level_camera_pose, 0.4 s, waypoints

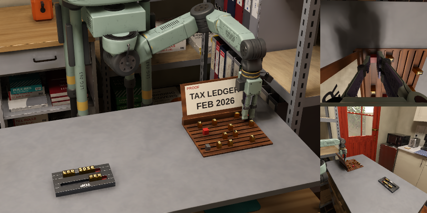R 309 959 1574, 0 100 0, 30 0 -95, 16. Base. Camera 998, 0 51 86, 100 0 0
R577740644500600500530500405016 B500500500

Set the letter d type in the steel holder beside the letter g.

R578732644500600500530500405009
